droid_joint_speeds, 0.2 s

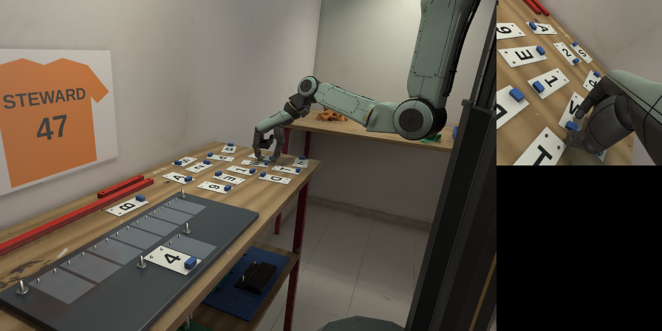R joints 38 -6 107 22 -71 -38, 467 -187 31, 0 0 -100, 100 -2 0, 12, tips 20 34 149, 20 79 150, 8 52 89, -14 48 80. Torso joints 787. Base. Camera 349 906 381, 15 -93 -33, -98 -18 6

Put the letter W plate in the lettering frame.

[0.00, -0.01, -0.09, 0.01, 0.09, -0.04, 0.96, 0.000, 0.015, 0.000, 0.006, -0.018, 0.001, 0.000, 0.000, 0.000, 0.000, 0.000, 0.000, 0.000, 0.000, 0.000, 0.00]
